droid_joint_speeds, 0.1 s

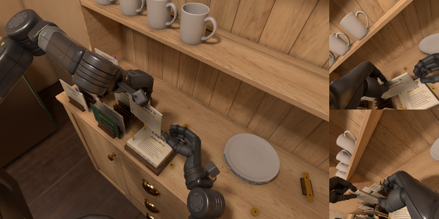R joints 34 37 -28 108 -86 39 -122, 484 -52 200, -16 99 0, 98 16 -15, 20, tips 15 29 124, 21 64 125, 4 64 125, -12 65 122, -28 66 109. L joints 114 24 -86 109 70 -100 93, 465 49 267, 11 3 -99, -97 -21 -11, 0, tips 15 -40 124, 17 -54 126, 7 -45 63, -10 -42 56, -22 -42 51. Torso joints 303. Base. Camera 219 -300 726, 45 47 -76, 75 -66 3

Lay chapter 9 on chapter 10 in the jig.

[-0.06, -0.12, 0.14, -0.06, 0.26, 0.01, -0.66, 0.79, 0.000, 0.000, 0.000, 0.000, 0.000, 0.000, 0.000, 0.000, 0.000, 0.000, 0.000, 0.000, 0.000, 0.000, 0.000, 0.00, 0.00, 0.00, 0.00, 0.00, 0.00, 0.00, 1.00, 0.000, 0.000, 0.000, 0.000, 0.000, 0.000, 0.000, 0.000, 0.000, 0.000, 0.000, 0.000, 0.000, 0.000, 0.000, 0.000, 0.000, 0.000, 0.00]
